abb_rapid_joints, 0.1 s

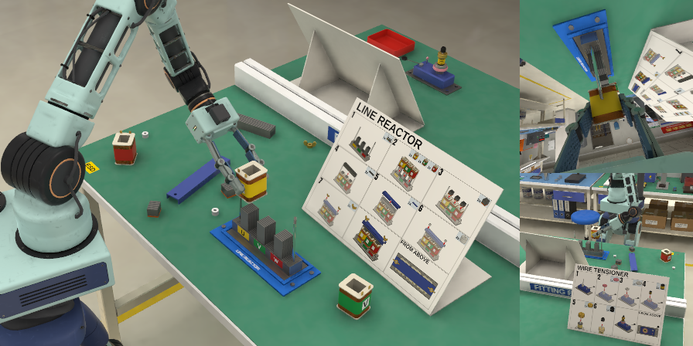R joints -30 44 10 108 -58 75 -24, 455 65 172, 19 -80 -57, 97 23 0, 55. Torso joints 410. Base. Camera -105 -1092 1165, 36 71 -61, 89 -45 0
MoveAbsJ [-29.7,44.2,10.0,107.6,-57.7,75.2,-24.0], vmax, fine, tool0;
g_MoveTo 55.4;
Set_torso [410.1];
Set_base [0.0,0.0,0.0];

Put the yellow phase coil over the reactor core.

MoveAbsJ [-30.1,47.4,9.6,106.9,-58.2,73.5,-21.6], vmax, fine, tool0;
g_MoveTo 36.1;
